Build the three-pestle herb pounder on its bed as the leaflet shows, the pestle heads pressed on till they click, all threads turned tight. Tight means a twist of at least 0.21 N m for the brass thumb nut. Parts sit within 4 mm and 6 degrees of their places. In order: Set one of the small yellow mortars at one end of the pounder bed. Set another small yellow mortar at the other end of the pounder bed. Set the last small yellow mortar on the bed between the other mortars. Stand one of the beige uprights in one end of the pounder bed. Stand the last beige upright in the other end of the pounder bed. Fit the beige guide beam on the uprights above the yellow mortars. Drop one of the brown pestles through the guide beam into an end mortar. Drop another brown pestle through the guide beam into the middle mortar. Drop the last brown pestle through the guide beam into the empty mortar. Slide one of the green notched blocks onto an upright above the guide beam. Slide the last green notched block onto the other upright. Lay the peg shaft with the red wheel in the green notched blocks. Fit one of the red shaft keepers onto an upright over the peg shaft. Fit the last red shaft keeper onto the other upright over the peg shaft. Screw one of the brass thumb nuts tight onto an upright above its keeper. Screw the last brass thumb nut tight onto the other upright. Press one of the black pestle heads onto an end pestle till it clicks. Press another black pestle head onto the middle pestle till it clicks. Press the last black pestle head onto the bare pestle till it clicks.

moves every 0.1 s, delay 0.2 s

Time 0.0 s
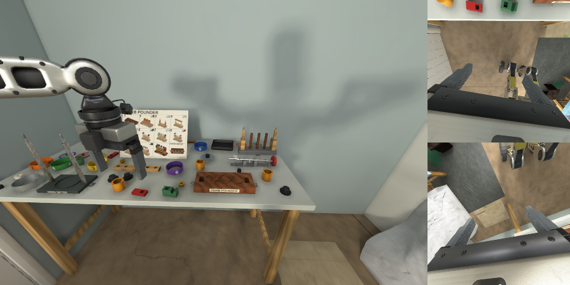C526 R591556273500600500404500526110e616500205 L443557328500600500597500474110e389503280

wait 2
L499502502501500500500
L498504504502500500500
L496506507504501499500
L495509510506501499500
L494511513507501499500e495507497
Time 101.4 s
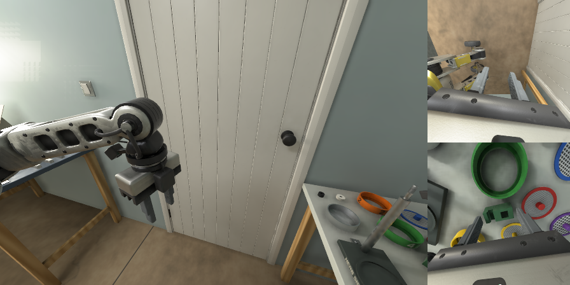C526 R653613306500600500591500541074e625535244 L470572313500600500551500586043e399534307

R500505500
R500503500500500500460
R500502500500500500460
R500502500500500500460
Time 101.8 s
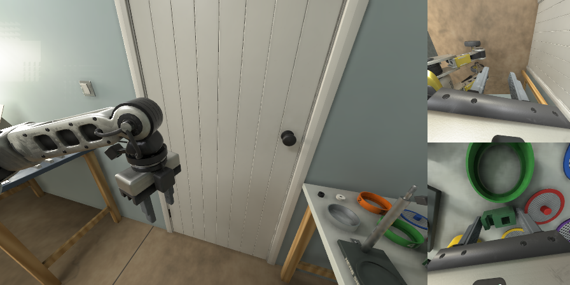C526 R653617307500600500591500541074e624537245 L470572313500600500551500586043e400534307

R500502500500500500490
R500502500500500500490
R500502500500500500490
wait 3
R500491499
R500479499500499500500
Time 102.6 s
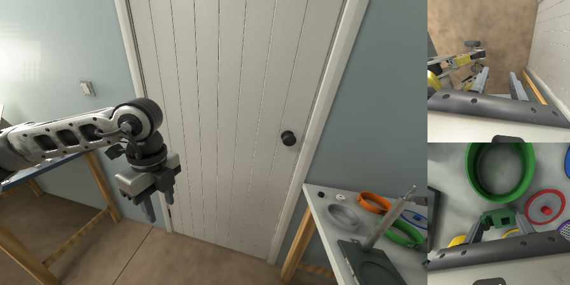C526 R653618307500600500591500541061e624537245 L470572313500600500551500586043e400534307

R497466499
R493458497500498500500e503480487
R490453494500497500500
R486451492500496500500
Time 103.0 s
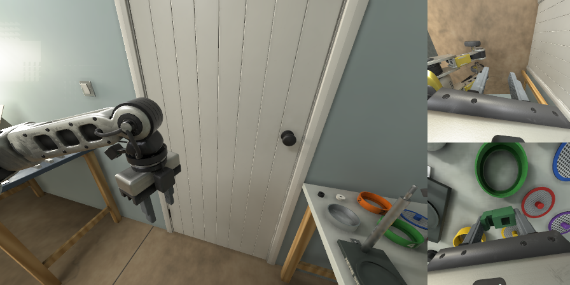C526 R652607306500600500591500542061e625534242 L470572313500600500551500586043e399534307

R482452490499496500500
R479453489499496500500
R477455488499496501500
R475456487500496501500
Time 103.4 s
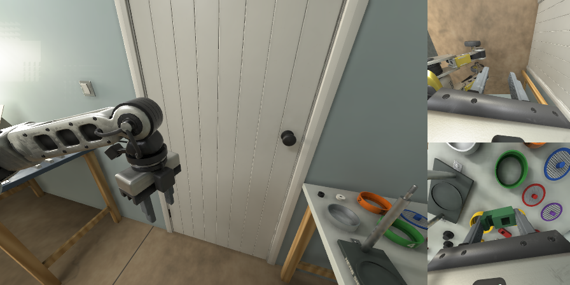C526 R645586303501600500588499547061e626526234 L470572313500600500551500586043e400534307

R473458486500496500500
R472458486500496500500
R470460485499496501500e498489490
R469462484499496501500
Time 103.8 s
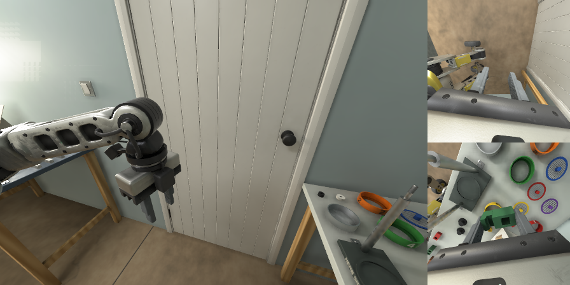C526 R634567297501600501585499552061e627523226 L470572313500600500551500586043e400534307

R469465484499497500500
R470470485499497500500
R473478487
R477485489500498501500
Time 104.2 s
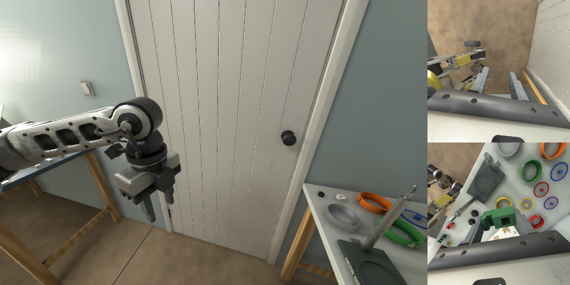C526 R621551290501600500582499557061e626519222 L470572313500600500551500586043e400534307

R485495493
R492502497
R497504499
hold
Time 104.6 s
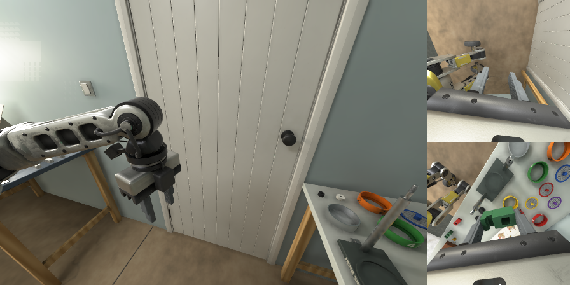C526 R613546286500600500581499559061e626518220 L470572313500600500551500586043e400534307

R500500500
hold
B500500499
B500500490
B500500475
R501500499 L501500500 B500500457
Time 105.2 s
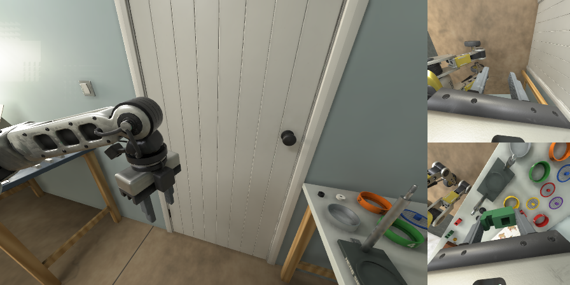C526 R613547286500600500581500559061e626519220 L470572313500600500551500586043e400534307

B500500444
R501500499 L501500500 B500500436
B500500435
B500500440
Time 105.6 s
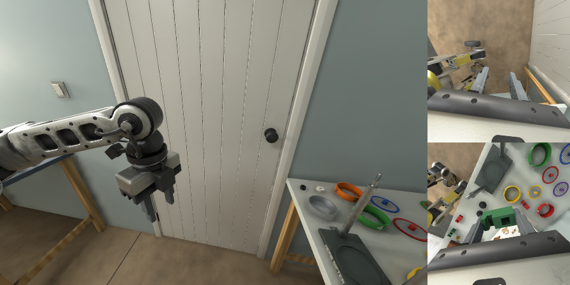C526 R613547286500600500581500559061e626519220 L470572313500600500551500586043e400534307

B500500450
B500500465
B500500482
R499500501 L499500500 B495500496
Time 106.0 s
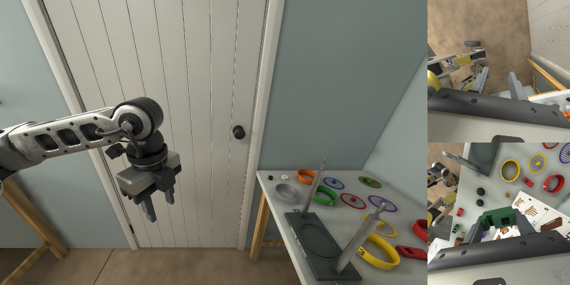C526 R613547285500600500581500559061e626519220 L470572313500600500551500586043e400534307

B484500501
B469500501
B456500500
B447500499
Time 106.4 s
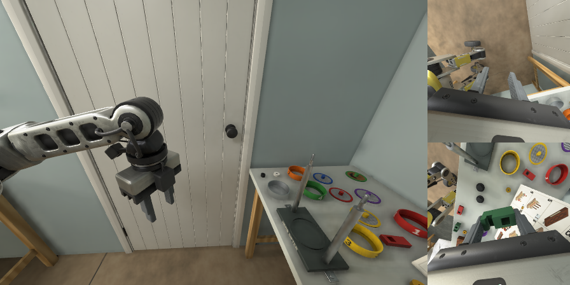C527 R613547286500600500581500559061e626519219 L470572312500600499551500586043e400533306

B442500499
B440500499
B442500500
B448500500
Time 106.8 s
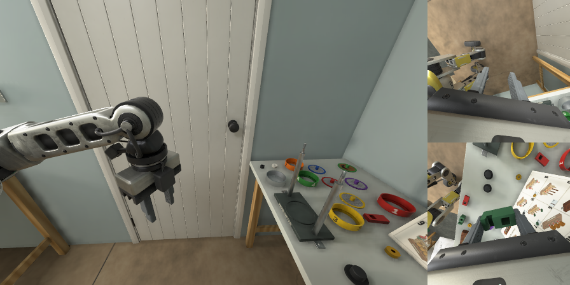C526 R613547286500600500581500559061e626519220 L470572313500600500551500586043e400534307

R500500501 B457500499
B470500499
B484500500
B496500498
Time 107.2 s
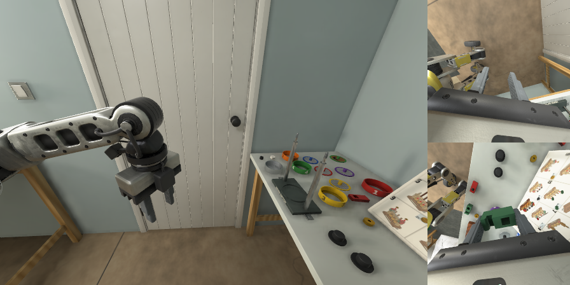C526 R613547286500600500581500559061e626519220 L470572313500600500551500586043e400534307

B501500491
B501500482
B500500472
B500500463
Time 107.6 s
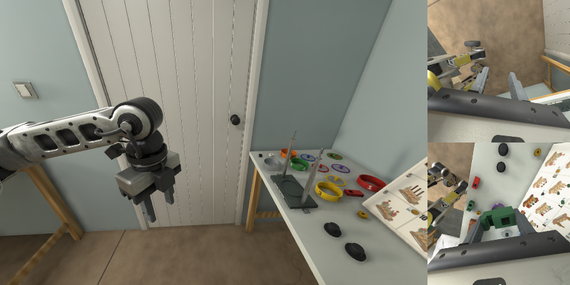C526 R613547286500600500581500559061e626519220 L470572313500600500551500586043e400534307

B500500454
R501500499 B499500446
L501500500 B499500439
B500500433
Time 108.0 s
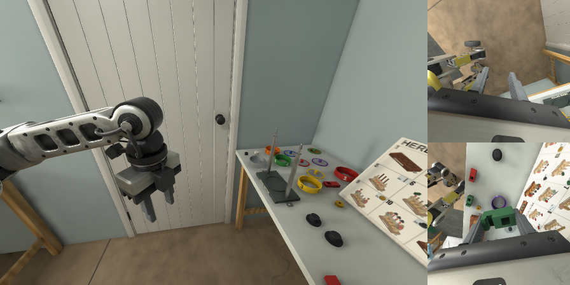C526 R613547286500600500581500559061e626519220 L470572313500600500551500586043e400534307

B500500428
B500500424
R500500499 B500500421
B500500419
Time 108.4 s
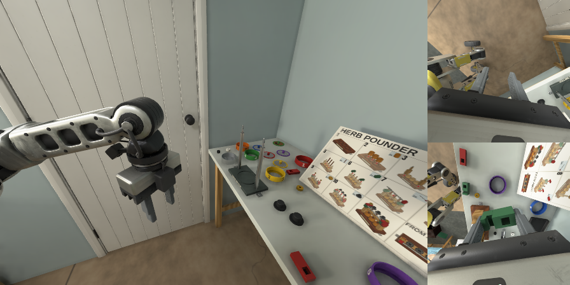C526 R613547285500600500581500559061e626519220 L470572313500600500551500586043e400534307

B500500418
B500500419
B500500421
B500500424
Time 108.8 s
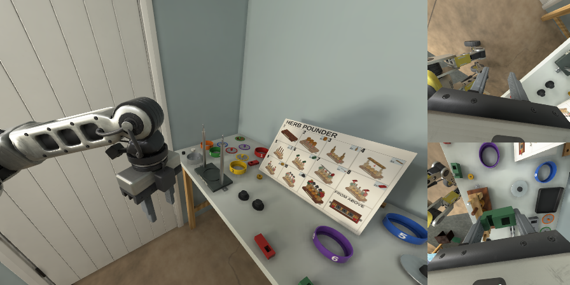C526 R613547285500600500581500559061e626519220 L470572313500600500551500586043e400534307

B500500428
B500500433
B500500439
B500500446
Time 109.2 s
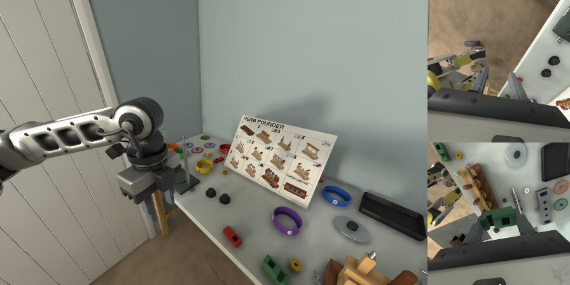C526 R613547285500600500581500559061e626519220 L470572313500600500551500586043e400534307

B500500454
R499500501 B500500463
B500500472
L499500500 B500500482
